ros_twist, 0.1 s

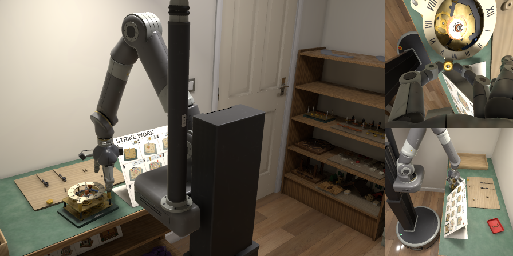R 440 116 118, 1 0 -100, 94 -33 1, 21, tips 0 -25 175, 30 119 162, 0 19 178, -30 119 162. Base. Camera -746 699 842, 71 -61 -35, -65 -76 3

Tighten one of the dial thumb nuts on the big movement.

twist: {linear: {x: 0.000, y: 0.000, z: 0.000}, angular: {x: 0.00, y: 0.00, z: 0.00}}
gripper: {position: 0.006}
thumb: {thumb_x: 0.000, thumb_y: 0.000, thumb_z: 0.000}
index: {index_x: 0.000, index_y: 0.000, index_z: 0.000}
middle: {middle_x: 0.000, middle_y: 0.000, middle_z: 0.000}
ring: {ring_x: 0.000, ring_y: 0.000, ring_z: 0.000}
cmd_vel: {linear: {x: 0.000, y: 0.000}, angular: {z: 0.00}}
